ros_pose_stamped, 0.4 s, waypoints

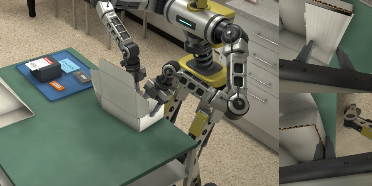R 333 -44 39, -1 24 -97, -99 -11 -2, 3. L 399 106 77, 33 -23 -91, -9 96 -28, 58. Base. Camera 1344 1138 1093, -55 -63 -56, -77 63 4
right_pose: {position: {x: 0.3330, y: -0.0442, z: 0.0390}, orientation: {x: -0.741, y: 0.660, z: 0.084, w: 0.089}}
right_gripper: {position: 0.0027}
left_pose: {position: {x: 0.3986, y: 0.1060, z: 0.0771}, orientation: {x: -0.070, y: 0.976, z: -0.131, w: 0.160}}
left_gripper: {position: 0.0580}
base: {forward: 0.0000, left: 0.0000, turn_left: 0.000}

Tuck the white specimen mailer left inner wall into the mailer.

right_pose: {position: {x: 0.3331, y: -0.0444, z: 0.0328}, orientation: {x: -0.738, y: 0.663, z: 0.085, w: 0.086}}
right_gripper: {position: 0.0346}
left_pose: {position: {x: 0.4002, y: 0.1069, z: 0.0757}, orientation: {x: -0.069, y: 0.976, z: -0.130, w: 0.160}}
